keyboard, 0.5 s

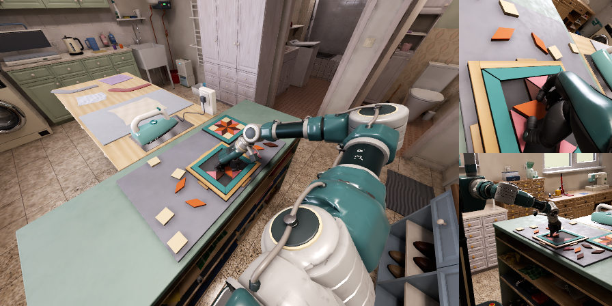R -8 537 435, 1 100 0, -100 1 -7, 17, tips 17 24 107, 17 67 108, 6 45 62, -10 43 56, -22 42 51. Base. Head -48 44. Camera 574, 0 70 72, 100 0 0

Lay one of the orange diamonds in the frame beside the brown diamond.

> a2 f7 q1 x15 thumb -1 0 0
